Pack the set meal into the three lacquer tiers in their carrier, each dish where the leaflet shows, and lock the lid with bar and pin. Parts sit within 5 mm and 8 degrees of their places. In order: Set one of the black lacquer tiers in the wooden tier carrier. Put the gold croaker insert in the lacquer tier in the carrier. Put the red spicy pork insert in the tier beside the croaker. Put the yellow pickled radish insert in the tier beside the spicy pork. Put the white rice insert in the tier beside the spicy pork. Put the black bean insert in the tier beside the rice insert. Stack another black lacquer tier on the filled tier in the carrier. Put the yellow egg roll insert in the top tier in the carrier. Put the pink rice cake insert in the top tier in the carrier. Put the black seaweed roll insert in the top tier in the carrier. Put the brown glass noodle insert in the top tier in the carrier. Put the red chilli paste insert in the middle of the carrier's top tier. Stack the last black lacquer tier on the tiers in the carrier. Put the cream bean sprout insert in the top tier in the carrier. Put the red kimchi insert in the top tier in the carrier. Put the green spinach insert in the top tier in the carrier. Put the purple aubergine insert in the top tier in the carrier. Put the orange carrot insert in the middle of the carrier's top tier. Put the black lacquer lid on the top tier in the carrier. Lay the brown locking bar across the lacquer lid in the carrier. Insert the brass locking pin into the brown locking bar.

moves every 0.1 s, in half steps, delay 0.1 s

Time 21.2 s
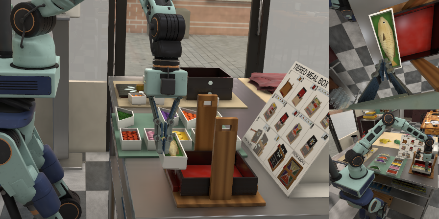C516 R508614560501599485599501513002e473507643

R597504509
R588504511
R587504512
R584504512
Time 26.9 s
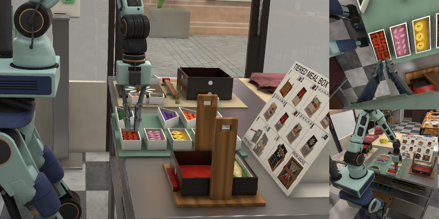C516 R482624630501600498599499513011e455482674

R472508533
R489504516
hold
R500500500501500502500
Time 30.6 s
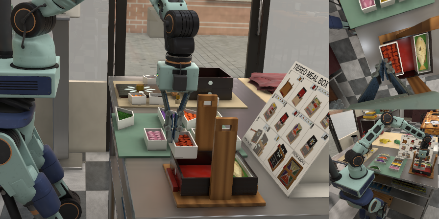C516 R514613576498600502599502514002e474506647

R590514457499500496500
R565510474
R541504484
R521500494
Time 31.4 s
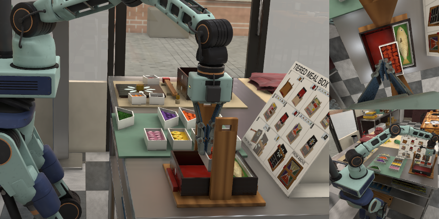C516 R532616567500600501599500514002e479526634

hold
R502498499
hold
hold
hold
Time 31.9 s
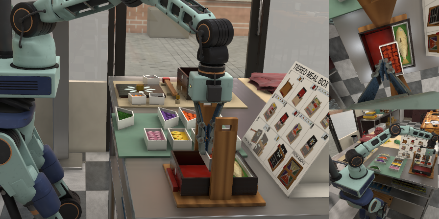C516 R532615567500600501599500514002e479526633

R499508498499502498500
R499518498
R500520497
R501520494500500497500
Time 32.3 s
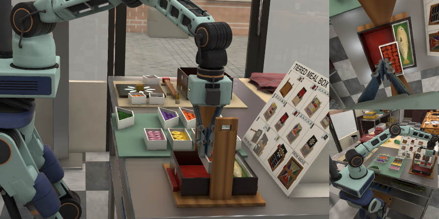C516 R532618567500600501599500513002e479527634

R501530494
R500542497
R500542500
R500530500
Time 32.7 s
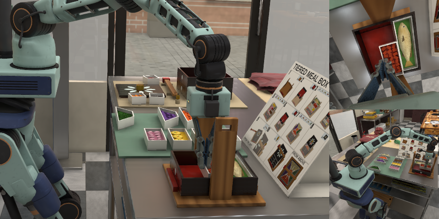C516 R532626566501600501599499513002e479530632

R500514500
hold
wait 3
R498502501
hold
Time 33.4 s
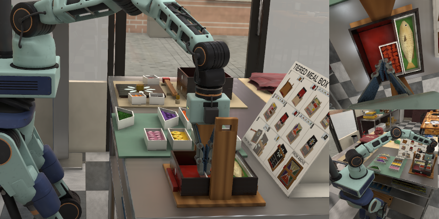C516 R532628566501600501599498513002e480532632

hold
R500502500
hold
R500504500500500500510
R500504500500500500505
hold
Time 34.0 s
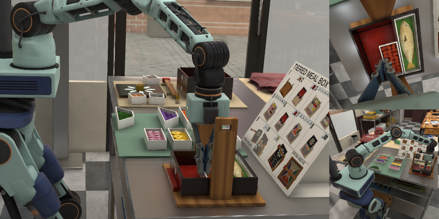C516 R532628566501600501599498513004e480532632

R502504499
R502502499
R500488500
R502474503500498500500e504492509
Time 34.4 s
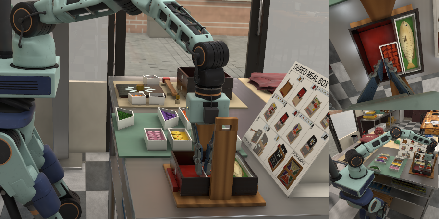C516 R532628566501600501599498513010e480532632

R517460520498482501500e506486518
R533456540498466501500e505478524
R551460564500454500500e510482533
R561470582501446502500
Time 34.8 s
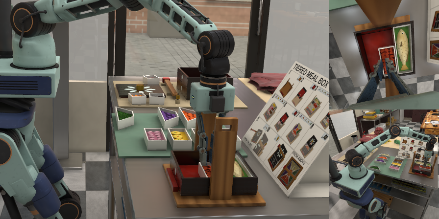C516 R536621571501600500597499526011e480528635

R568478594500442500500
R561484597500444500500
R552490606500444500500
R543494613500444500500
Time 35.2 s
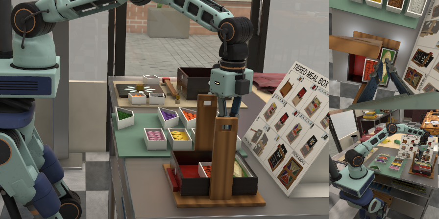C516 R549616590501600501578499563011e484526645

R527496620500444500500
R514500625500444500500
R505504629501444502500
R496506628501444502500e488460571
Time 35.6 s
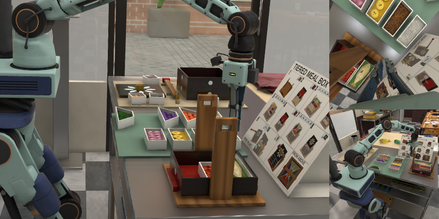C516 R556615616500600500544500590011e484518659

R493506630500444500500e487462572
R492506629500446500500
R491508632500444500500
R492508629501444502500
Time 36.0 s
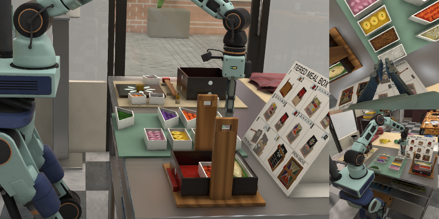C516 R555617644500600500503500600011e481510675

R491508627501444502500
R491508627500444500500
R489508628500444500500
R490508630500446500500
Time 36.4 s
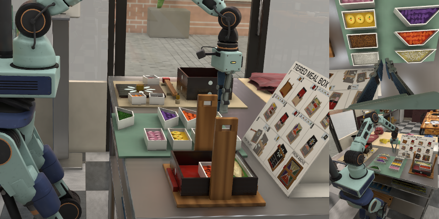C516 R553618672500600500461500592011e478506686

R491510627501446502500e490504550
R490510630501444502500e493510550
R490510633502444499500e493512548
R490508630502444499500e494516545
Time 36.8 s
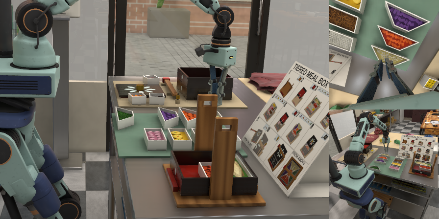C516 R551620701499600499427500568011e476507697

R487510630500444500500
R490510630500444500500
R489512631502444499500
R489514626502446499500
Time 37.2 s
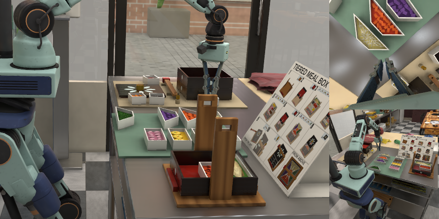C516 R549622729500600499405500532011e475512707

R489514618502448499500
R491514604500456500500
R496510571500470500500
R497508542503480500500
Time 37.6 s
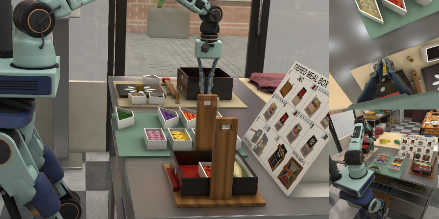C516 R546625754500600499400500494011e475522717

R499504518
hold
hold
hold
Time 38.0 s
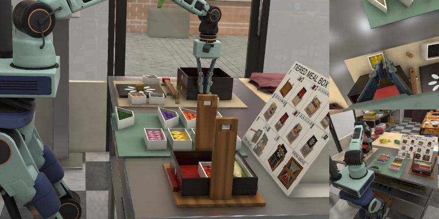C516 R546626760500600500401500485011e476525719

R500510497
R499522496
R499528496
R500524500
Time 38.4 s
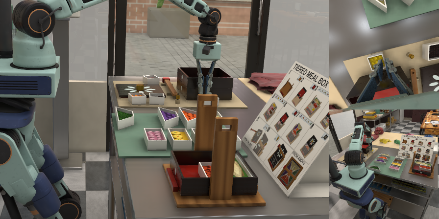C516 R546629760500600500401500485011e476526719

R500516500
hold
R500502500
R500502500500500500489
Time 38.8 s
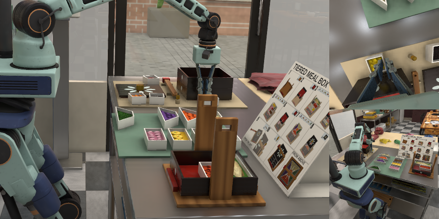C516 R546632760500600500401500485011e477528719

hold
hold
hold
hold
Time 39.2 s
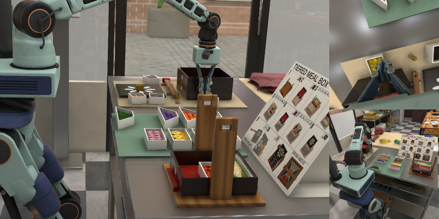C516 R546632760500600500401500485002e477528719

hold
R500484500
R500464500
R502436499
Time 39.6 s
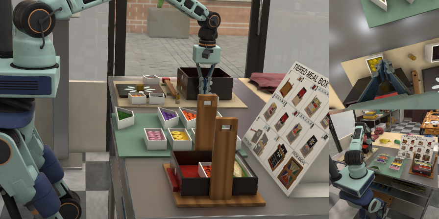C516 R546630760500600500401500485002e476527719

R497422490500502500500
R486442448500514500500e476430478
R474476402498528501500
R469492376498532501500
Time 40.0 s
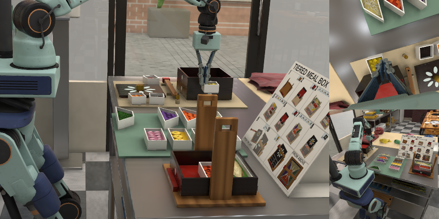C516 R544618752500600500400500492002e473516716

R468494371498532501500
R466496375498532501500
R467496372498532501500
R467494370498532501500
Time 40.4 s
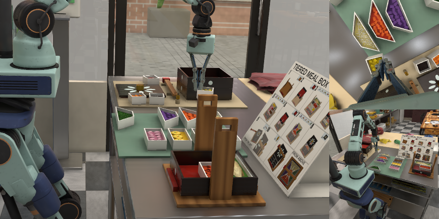C516 R537617725501600500402501517002e467500704

R468494371498532501500
R467496372498532501500
R467496372498530501500e482470456
R469494373498530501500e483476458
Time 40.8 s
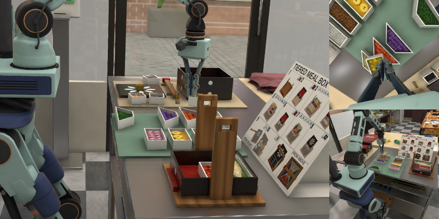C516 R529616697501600500409501540002e462491693

R469494373500532500500e486480455
R468496374500532500500
R468494374498530501500
R468496374498530501500
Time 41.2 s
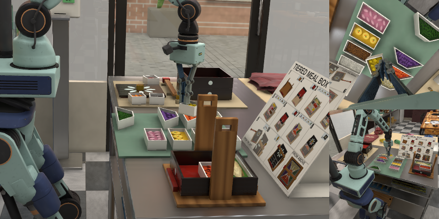C516 R522615669501600500421500561002e459486682

R469496373498532501500
R468496371498532501500
R468494371498532501500
R471494372500532500500
